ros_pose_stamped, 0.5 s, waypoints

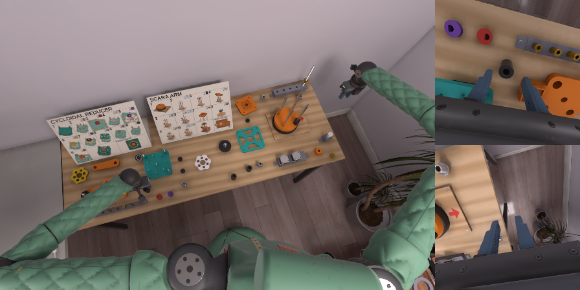R 936 -436 181, 1 0 -100, 33 -94 1, 28. L 376 578 73, 0 0 -100, -33 94 0, 52. Base. Camera 170 178 1329, 35 3 -94, 8 -100 0
right_pose: {position: {x: 0.9356, y: -0.4358, z: 0.1812}, orientation: {x: 0.986, y: 0.170, z: 0.003, w: 0.003}}
right_gripper: {position: 0.0277}
left_pose: {position: {x: 0.3763, y: 0.5779, z: 0.0731}, orientation: {x: 0.169, y: -0.986, z: 0.001, w: 0.002}}
left_gripper: {position: 0.0518}
base: {forward: 0.0000, left: 0.0000, turn_left: 0.000}

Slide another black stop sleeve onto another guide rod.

right_pose: {position: {x: 0.9357, y: -0.4360, z: 0.1809}, orientation: {x: 0.986, y: 0.170, z: 0.003, w: 0.003}}
left_pose: {position: {x: 0.3754, y: 0.5738, z: 0.0249}, orientation: {x: 0.169, y: -0.986, z: 0.001, w: -0.002}}
base: {forward: 0.0000, left: 0.0000, turn_left: 0.001}
